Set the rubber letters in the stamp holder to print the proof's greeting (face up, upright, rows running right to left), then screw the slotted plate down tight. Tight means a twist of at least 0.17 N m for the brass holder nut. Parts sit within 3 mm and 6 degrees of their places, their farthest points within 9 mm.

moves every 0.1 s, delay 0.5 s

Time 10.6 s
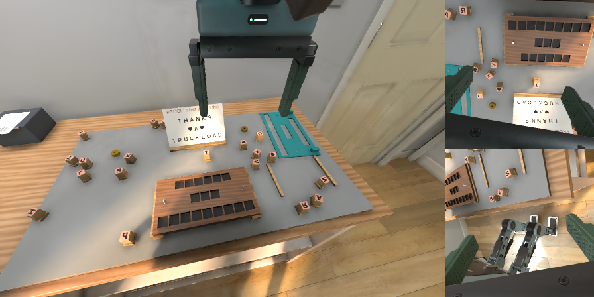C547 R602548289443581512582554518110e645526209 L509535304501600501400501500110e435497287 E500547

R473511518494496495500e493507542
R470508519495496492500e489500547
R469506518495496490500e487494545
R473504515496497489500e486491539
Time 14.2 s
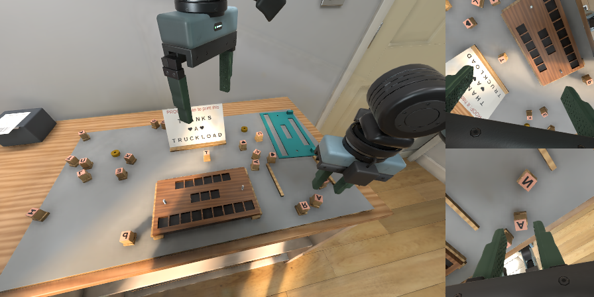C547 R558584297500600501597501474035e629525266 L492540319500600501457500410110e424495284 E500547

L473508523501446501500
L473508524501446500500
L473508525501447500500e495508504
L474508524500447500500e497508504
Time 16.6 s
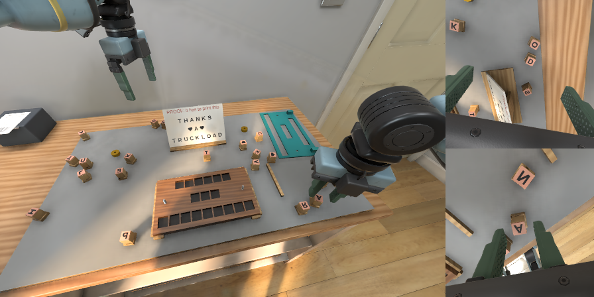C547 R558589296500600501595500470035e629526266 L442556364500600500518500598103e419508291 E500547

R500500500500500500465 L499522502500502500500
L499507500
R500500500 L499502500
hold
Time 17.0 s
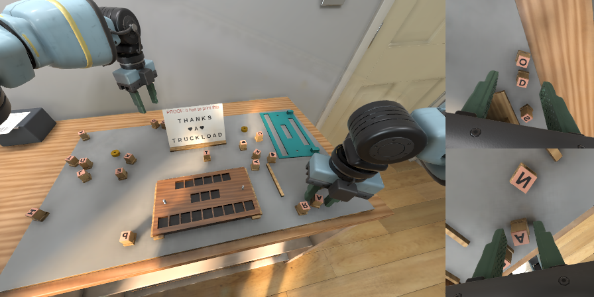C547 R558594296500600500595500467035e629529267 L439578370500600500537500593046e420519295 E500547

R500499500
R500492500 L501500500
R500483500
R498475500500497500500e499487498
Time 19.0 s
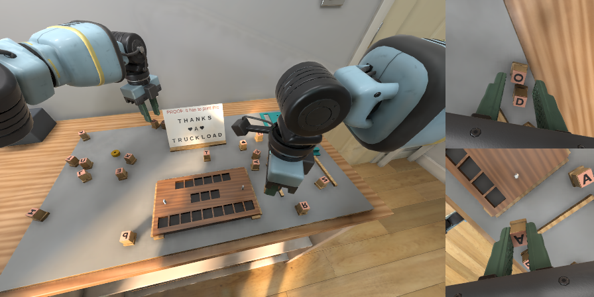C547 R525581298500600500515500599017e603522287 L438586371500600500540500592034e420526296 E500547

R466500501500447500500e466506509
R467501502500448500500e468505507
R469501502501451501500e470505505
R475503501500460501500e477505503
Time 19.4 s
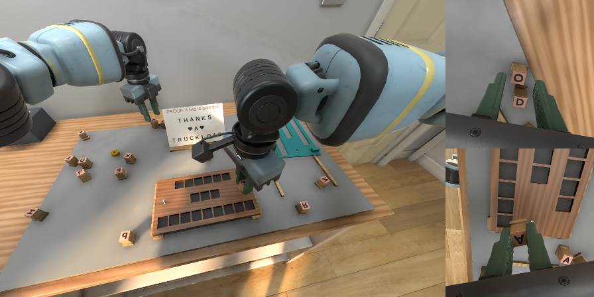C547 R512581298500600499449500586017e589524294 L438586371500600500540500592034e420526296 E500547

R483505501500472500500e485506502
R491505501500485500500
R497504500
hold
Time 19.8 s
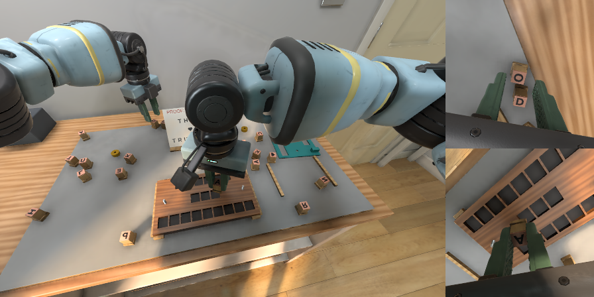C547 R496582299501600500401501516017e575527298 L438586371500600500540500592034e420526296 E500547

hold
hold
R500506500 L499505500
R500512500 L499510500
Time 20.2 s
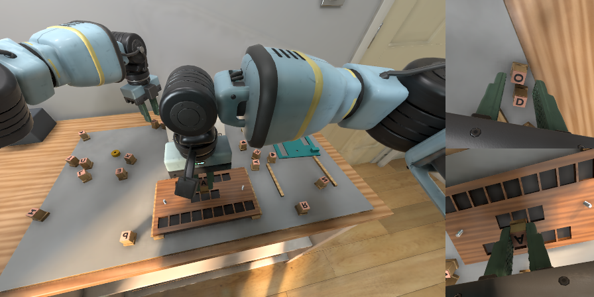C547 R490583299500600500402500481017e567529299 L438586371500600500540500592034e421526296 E500547

R499515499 L499514500
R499513499 L499514500
R500511500 L499511499
R500509500 L500507499501500500466
R500508500
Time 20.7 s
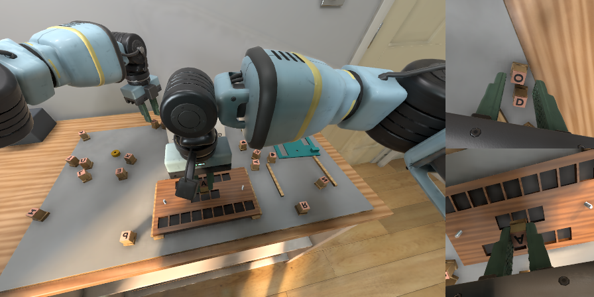C547 R490584299500600500402500481017e567530299 L438587371500600500540500592034e420526297 E500547

R500506500
R500503500 L500500501
R500501500
hold
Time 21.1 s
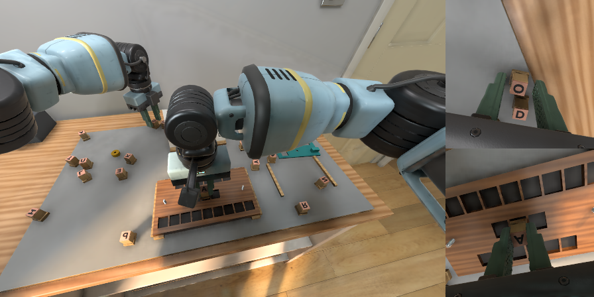C547 R490590299500600500402500481017e567533300 L437593371500600500540500592034e420529297 E500547

hold
R500500500500499500517
hold
R500500500500500500500
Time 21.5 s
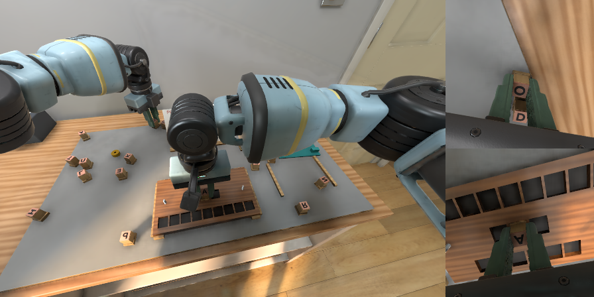C547 R490593299500600500402500481017e566535300 L437593371500600501540499592017e419529297 E500547

hold
R500497500 L500495500
R500490500 L500488500
R502482500 L501479498500502500500
R506477499e507484498 L501472494500504500500
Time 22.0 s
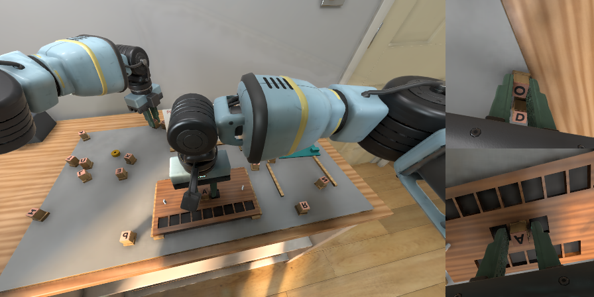C547 R490593299500600500402500480034e566535300 L438593371500600501540499592017e419529297 E500547

R515480497 L503474485500511500500
R527488497 L506483473499520500500e475474486
R537496495 L508492464499527500500
R546498494 L511496458499533500500
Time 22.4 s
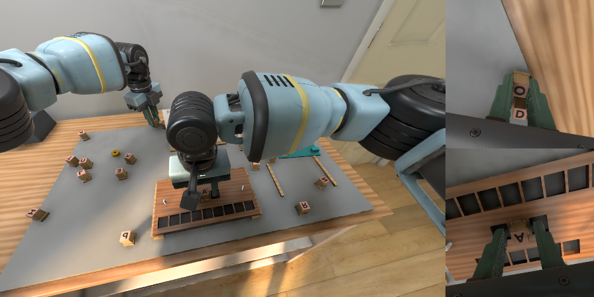C547 R490591299500600500402500481034e567534300 L438591371500600501540499592017e419528296 E500547

R552499493e551500487 L514498452499538500500
R557500493500501500500e556499481 L518500447499542500500
R560500492e558501475 L520500445499544499500
R562501492e560506469 L523500444499546499500
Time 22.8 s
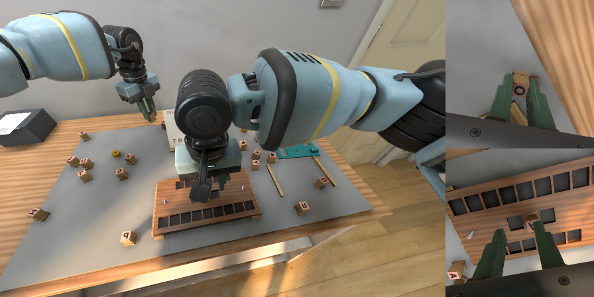C547 R496584298500600500402500481034e573530299 L439582365500600501555500583017e413519293 E500547

R561503492e556506464 L525501444499547500500
R551506493 L527500445499547500500
R537509495 L529500446499547500500e498495496
R520510497 L531501448499547500500e504494500
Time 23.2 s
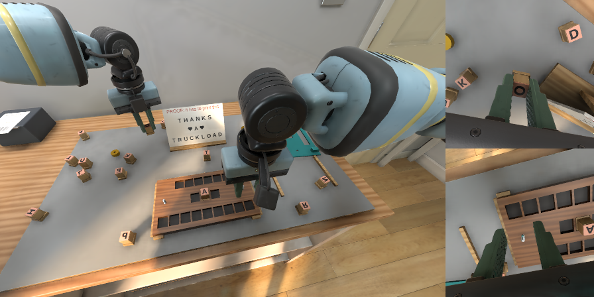C547 R517582295500600500402500481034e595529293 L445580345499600500590500543017e399512284 E500547

R508509499 L533501449499547500500e510496505
R502506500 L534501450499546500500e516497509
L535501452498545500500e522497512
L531502462499537499500e523498512
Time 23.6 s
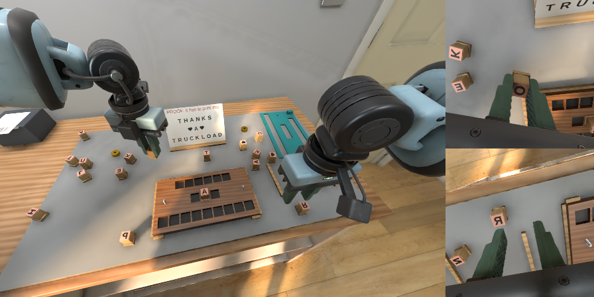C547 R542584292499600500402499482034e618532279 L455580321499600501597501475017e392509279 E500547

L524505472499527499500e520501511
L513506484499515500500e513500507
L505505493499507500500e506502504
hold
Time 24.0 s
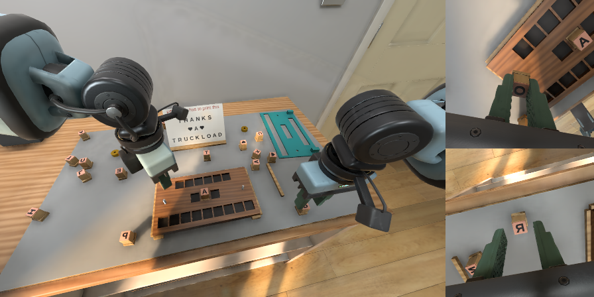C547 R548587291500600500402500481034e623535274 L469580299499600501559501419017e397507280 E500547

hold
R499505501 L501506500
R500510501 L502512500
R500514501 L501515500
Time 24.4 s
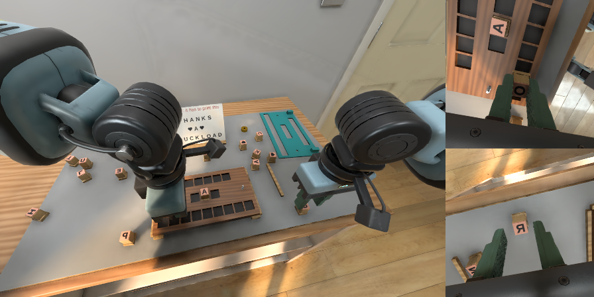C547 R548587291500600500402500481034e623535274 L479582286499600500520500402017e405507285 E500547

R500514500 L500514500501499499500
R500511500 L500512500
R500507500501500500466 L500509500500500500500
R500503500 L500507500
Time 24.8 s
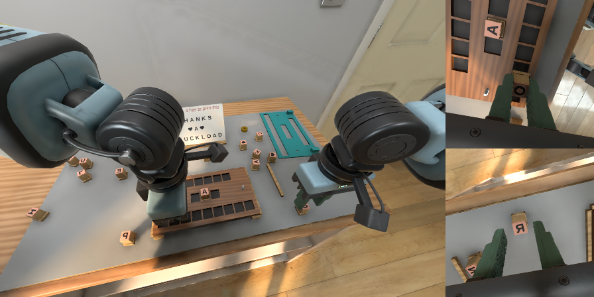C547 R548588291500600500402500481034e623535275 L480584286500600500519500402017e405508286 E500547

L500506500
L500504500
hold
hold
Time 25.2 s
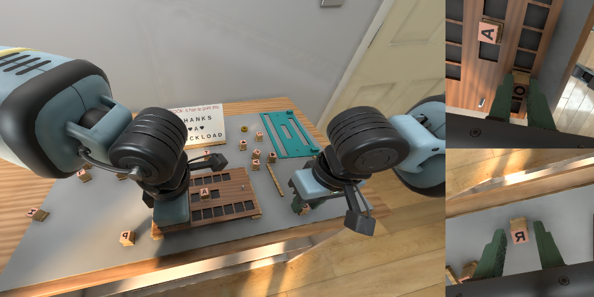C547 R548594291500600500402500481034e623538275 L480589286501600501520501402017e406511287 E500547

hold
hold
L500502500500500500517
hold
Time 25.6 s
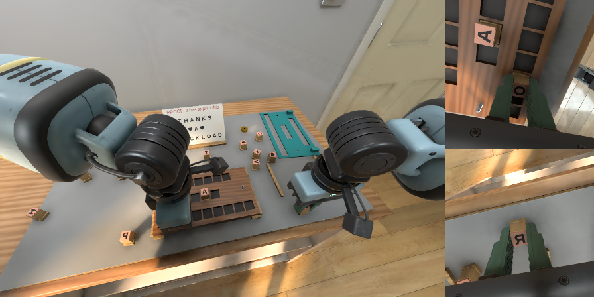C547 R548594291500600501402500481017e623538275 L480591286500600500519500402017e407512288 E500547

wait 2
R500496500 L500496500
R500488500 L500490500
R499479500499502500500 L498483502
R498472500499505500500 L495478504e492488491
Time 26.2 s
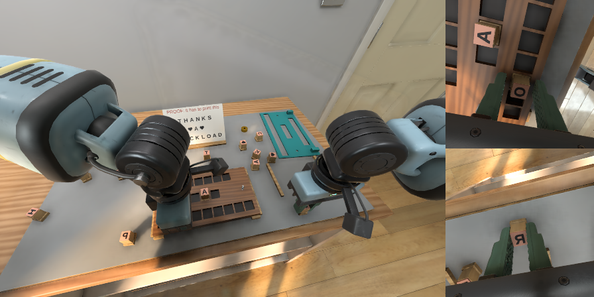C547 R548594291500600501402500481017e623538275 L480592286500600500519500402034e407512288 E500547

R493474500500516500500 L487479511500503500500
R487482499500530500500 L476487522500506500500
R482491500500542500500 L468495533499508500500
R479497501499549500500e483487513 L464499539499509500500
